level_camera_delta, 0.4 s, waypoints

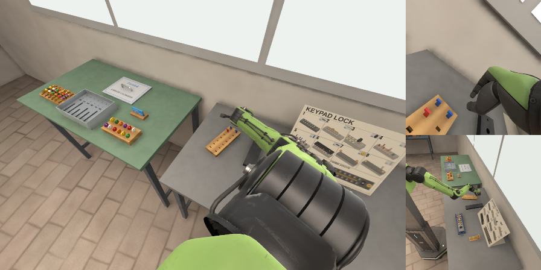R 223 701 644, 14 98 14, 48 -19 85, 4, tips 15 33 124, 16 60 126, 6 44 74, -10 40 66. Base. Head -46 52. Camera 795, 0 78 62, 100 0 0

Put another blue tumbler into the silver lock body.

R473519490494535514500t500500500i500500500m500499500r500500499 B500500500
